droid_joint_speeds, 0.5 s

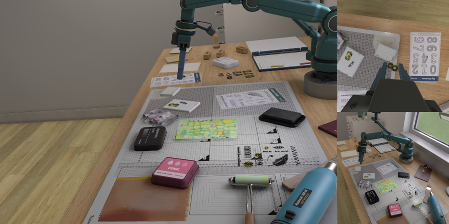R joints 34 65 30 4 73 -10, 368 -277 60, 21 -7 -97, -40 -91 -2, 32. Camera 712 775 412, -24 -88 -40, -94 31 -12

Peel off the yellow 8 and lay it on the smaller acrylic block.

[-0.10, 0.19, -0.10, -0.11, -0.17, 0.30, 0.67]
